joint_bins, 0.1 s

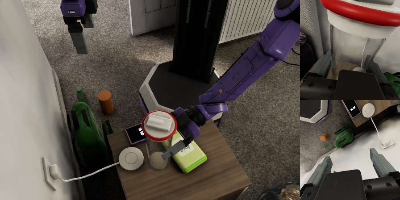R joints 141 19 34 89 120 81 78, 537 -156 431, 0 0 -100, 91 40 0, 94. L joints 93 19 26 85 -62 57 -29, 634 95 183, 80 -54 -26, -56 -83 -1, 77. Torso joints 646. Camera 971 233 888, -54 -26 -80, -41 91 -2

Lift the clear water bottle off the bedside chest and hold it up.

126 121 131 128 132 124 147 255 132 131 125 141 117 130 125 183 126
